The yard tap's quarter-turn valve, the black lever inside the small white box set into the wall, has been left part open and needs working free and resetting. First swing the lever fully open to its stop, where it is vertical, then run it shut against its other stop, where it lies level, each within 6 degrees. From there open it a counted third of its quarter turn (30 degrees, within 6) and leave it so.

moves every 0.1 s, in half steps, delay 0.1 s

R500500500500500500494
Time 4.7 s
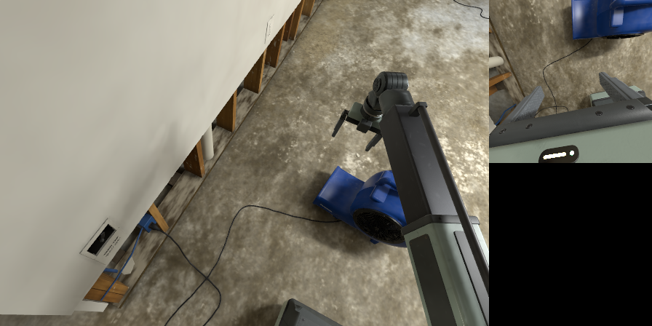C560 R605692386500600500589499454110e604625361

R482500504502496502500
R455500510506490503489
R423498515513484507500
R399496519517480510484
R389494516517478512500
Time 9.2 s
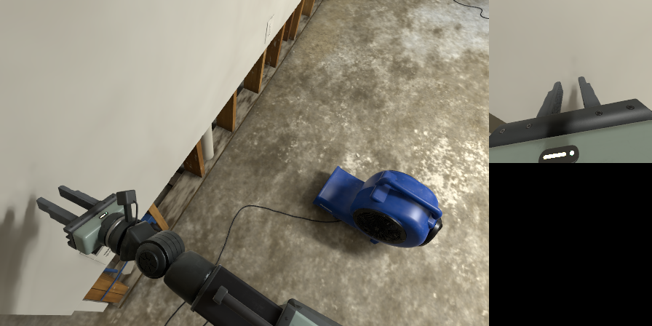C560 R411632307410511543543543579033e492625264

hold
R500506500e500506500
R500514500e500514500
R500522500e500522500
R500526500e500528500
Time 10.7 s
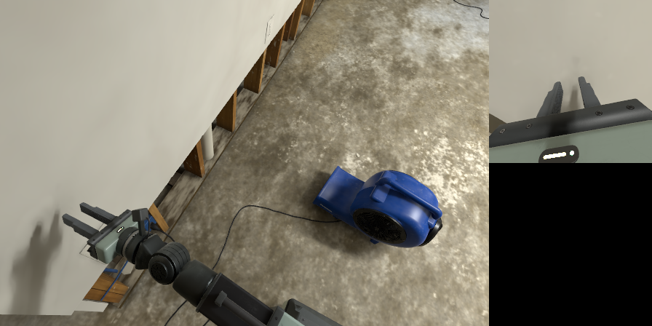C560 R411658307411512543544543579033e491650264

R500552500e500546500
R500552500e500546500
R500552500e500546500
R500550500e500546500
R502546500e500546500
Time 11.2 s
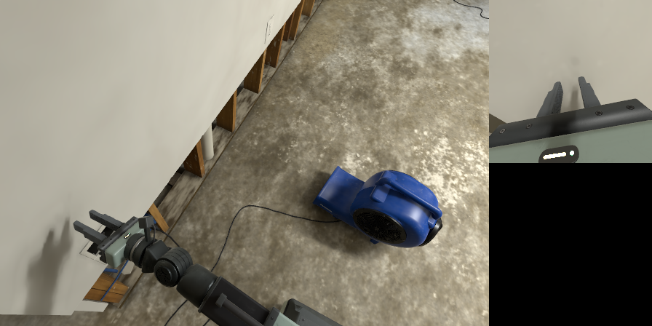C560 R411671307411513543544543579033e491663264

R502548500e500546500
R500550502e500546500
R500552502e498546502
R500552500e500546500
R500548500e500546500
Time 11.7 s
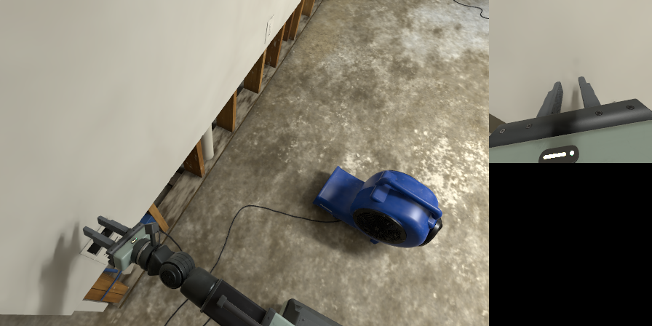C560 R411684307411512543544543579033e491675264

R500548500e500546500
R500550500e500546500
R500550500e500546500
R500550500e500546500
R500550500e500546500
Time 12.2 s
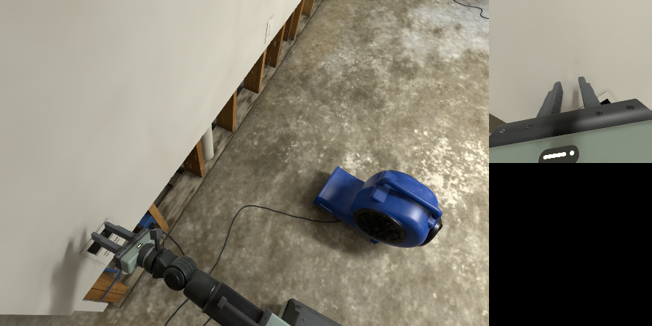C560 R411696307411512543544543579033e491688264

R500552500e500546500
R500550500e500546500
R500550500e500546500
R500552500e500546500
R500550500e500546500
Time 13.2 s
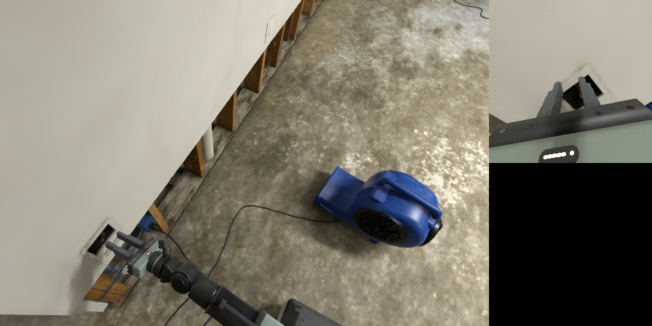C560 R411722307411512543544543579033e491713264

R500544500e500546500
R500538500e502546500
R502532500e502536500
R502524500e500526500
R500514500e500516500
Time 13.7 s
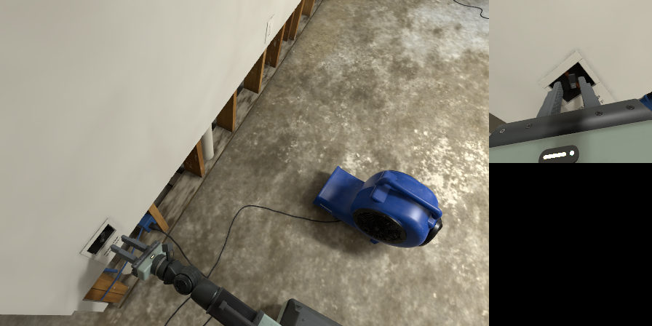C560 R411730307410511543543543579033e492723264

R500508500e498508500
hold
R500500502
hold
hold
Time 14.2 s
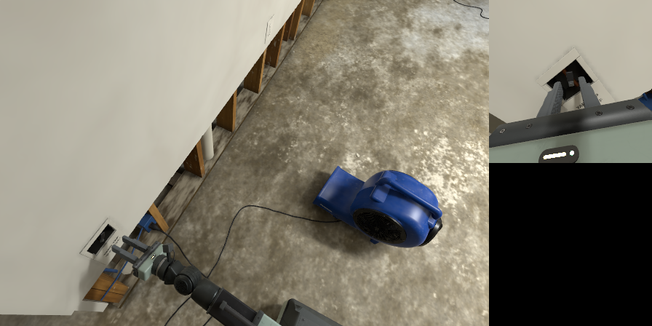C560 R411731307410511543543543579033e492724264

hold
R480506506496500498500
R461512512490502499500
R449514517488504499500
R449512519490504499500
R456510520494504499500
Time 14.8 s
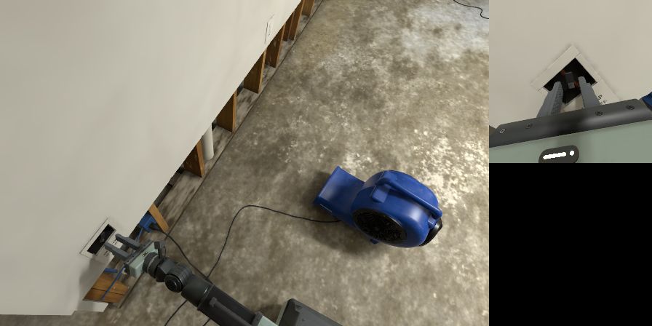C560 R401734310411515544545549575033e482724267

R463506515496504498500
R473502511498504500500
R479500510498504500500
R485500507500504500500
R488500505500504500500
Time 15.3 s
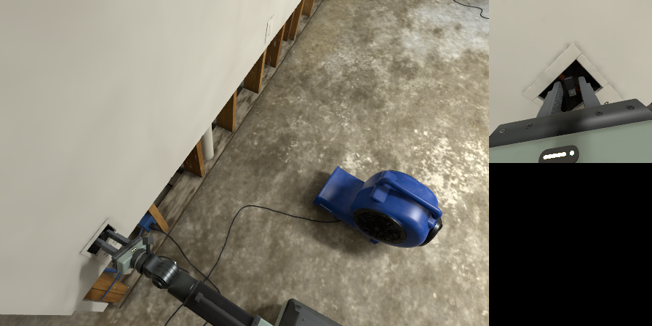C560 R394735313413516547548550572033e474724268

hold
hold
hold
R500500500500500500467
hold
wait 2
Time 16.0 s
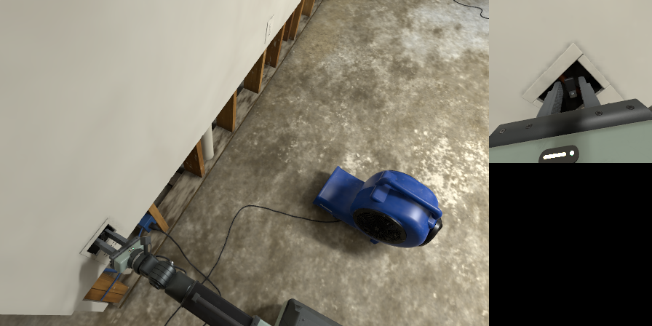C560 R393735313414516548549550572024e473724268

hold
R500498500
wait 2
R500498498510498495500
R500498498519496490500
R498496496527494486500
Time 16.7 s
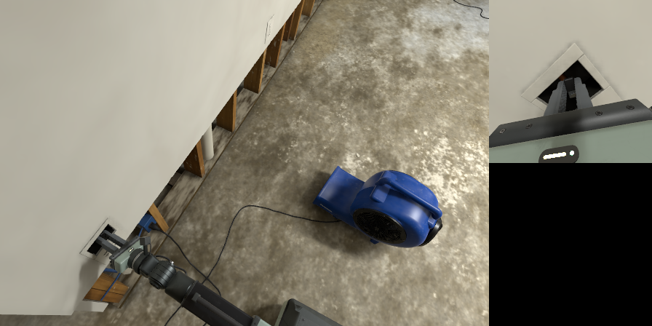C560 R393735313414516548550541576018e473724268

R498496496533492483500
R497498494535490483500
R497498494535490483500
R497498494535490483500
R497498494533492483500
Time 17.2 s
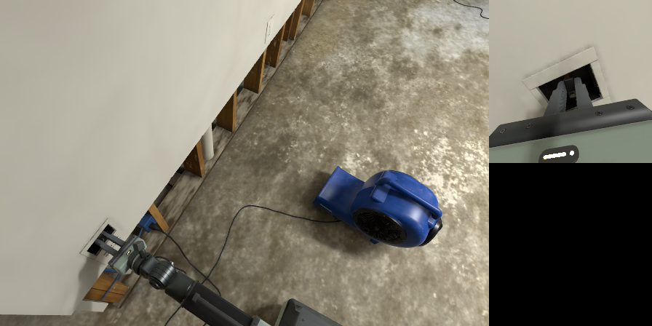C560 R393734312412515546548512587018e473724268

R498500496527494486500
R500500496519494490500
hold
R500500498506498497500
hold
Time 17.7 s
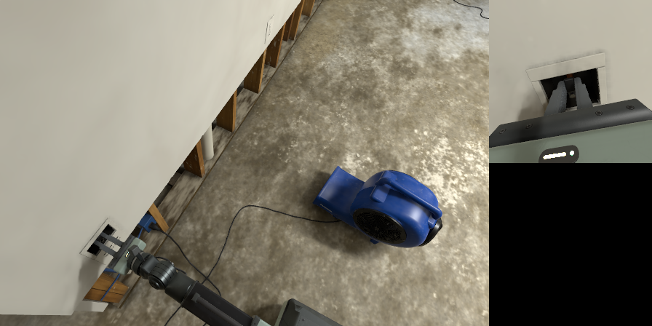C560 R392734312412515545545498589018e473724268

hold
R502500500496500502500
R502500502487502507500
R502500504475506512500
R505500506467508515500
R505500506465510517500
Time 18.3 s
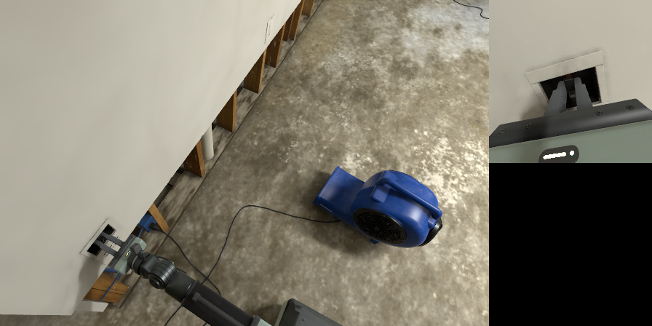C560 R393734312412515545547514587018e473724269

R505502506465510517500
R505502506465512517500
R505502506463512517500
R504502504463510517500
R504502504463510517500
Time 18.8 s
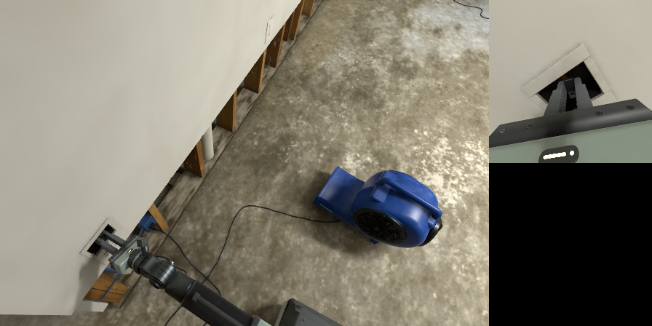C560 R393735313413516547549542576018e473724269

R504504504465510517500
R504504504465510517500
R504504504463510517500
R504504504463510517500
R504504502465510517500
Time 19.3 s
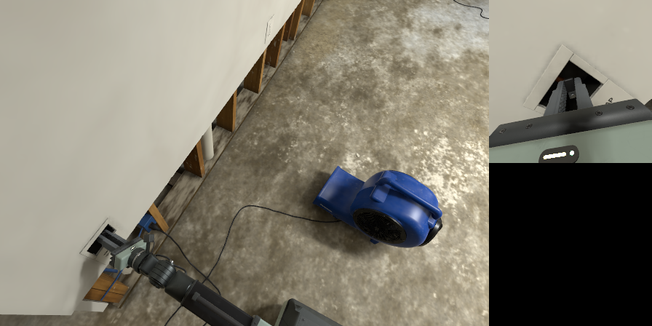C560 R394736315414517548545569556018e473724269

R504504502465510517500
R504504502465510517500
R504506502465510517500
R504506502465510517500
R504506502465510517500
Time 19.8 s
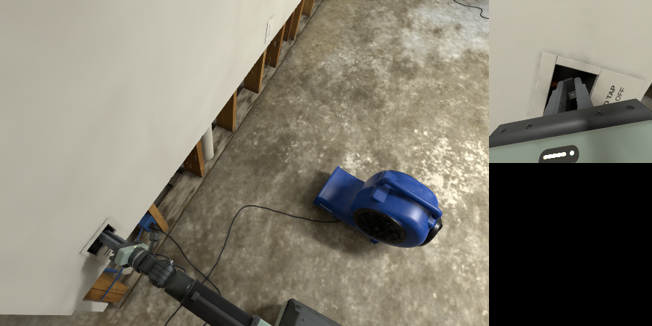C560 R394737315415519549537588530019e472724269

R504506500465510517500
R504506500465512517500
R504506500465512517500
R504506500465510517500
R504504498471508515500
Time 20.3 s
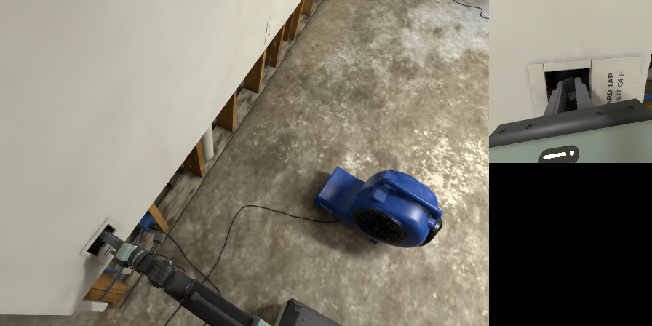C560 R394738316416521550525597500019e472724269

R504504498479506510500
hold
hold
R504498498504500498500
R504496498513498493500
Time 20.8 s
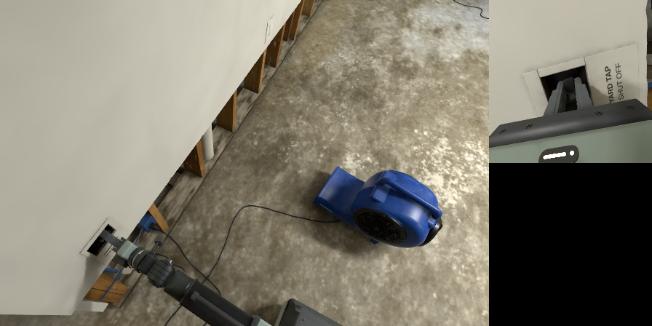C560 R394739316416522550520598490019e472724269

R504494498525496488500
R502494498531492485500
R502494498533490483500
R502494496533490483500
R502494496533490483500
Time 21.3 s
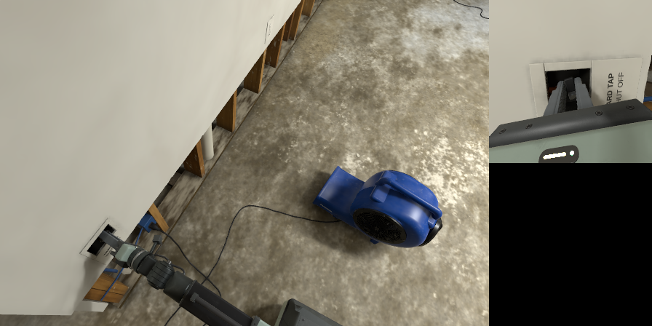C560 R394738316416520551531594513019e472724268

R502494496533490483500
R502494496527492486500
R502496496519494490500
hold
hold
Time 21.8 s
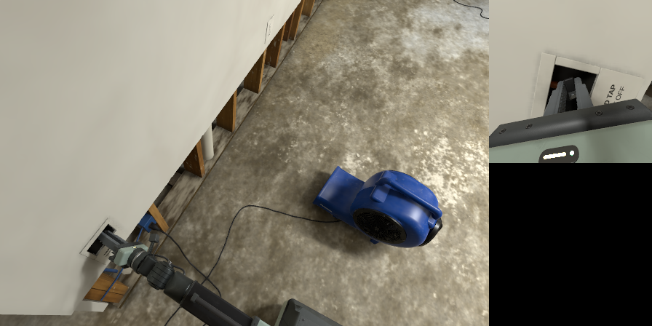C560 R394737315416518551540585535019e472724268

hold
R502500498500498500514
hold
hold
hold
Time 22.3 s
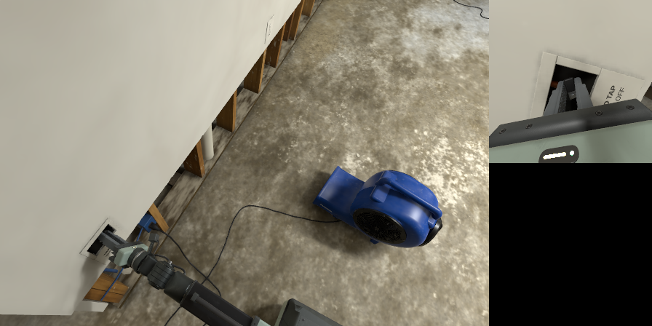C560 R394736315416518550539585536033e472724268

R502502498
hold
R504500498
R508500495
R513500493
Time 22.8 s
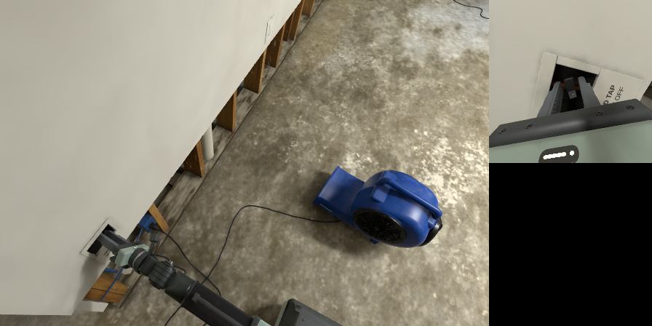C560 R395736315415518550539585536033e473724268

R519500490
R529500485500500500508
R540500480
R554500473502500500540
R567498466502500500540
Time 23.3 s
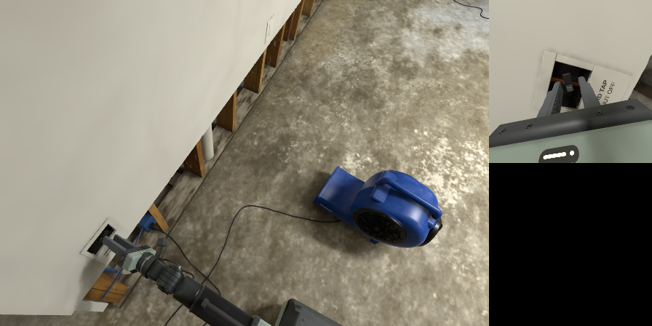C560 R404736310415518550540584536059e482724263

R569498464500500500540
R559498468500500500537
R540498480
R517500490
hold
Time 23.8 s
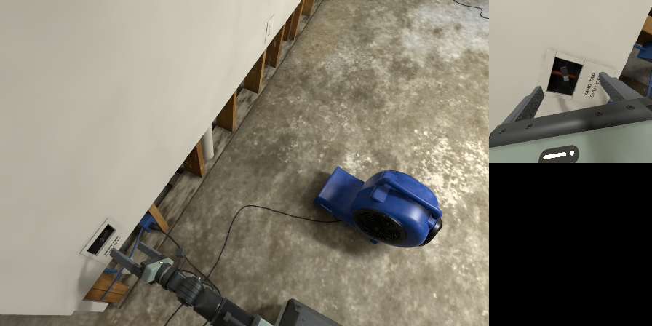C560 R417736303415518550539584537110e495724256

R498500500
hold
hold
hold
hold
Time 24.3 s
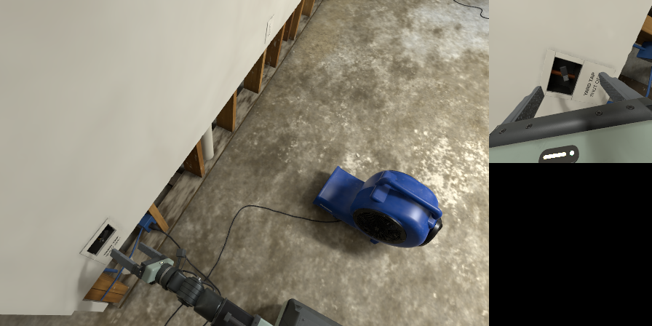C560 R417736304415518550539584537110e495724256

hold
hold
hold
hold
hold
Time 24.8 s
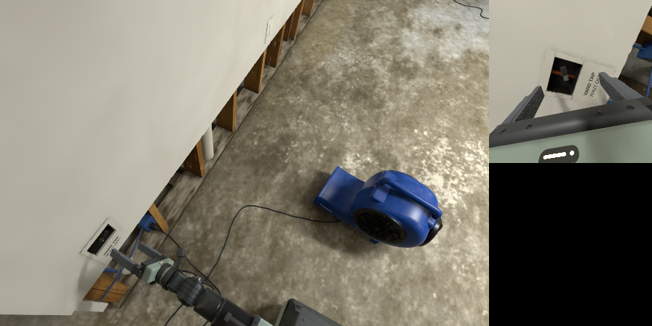C560 R417736304415518550539584537110e495724256

done
